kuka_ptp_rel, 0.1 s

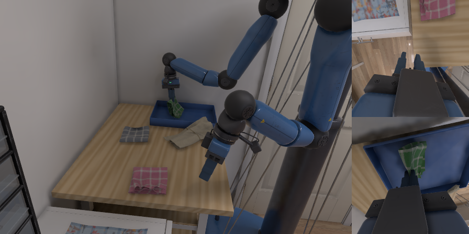R joints 24 16 90 -3 -112 70, 465 -395 92, -12 1 -99, -99 8 12, 4. L joints 21 -14 134 6 -106 -39, 362 300 151, 26 0 -97, -33 -94 -8, 24. Torso joints 788. Base. Camera 480 828 583, -3 -90 -44, -100 0 6

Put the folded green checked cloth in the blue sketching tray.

R: PTP_REL {A1 -0.43, A2 1.51, A3 -3.23, A4 -0.38, A5 0.31, A6 0.36}
R: GRIP(4.2)
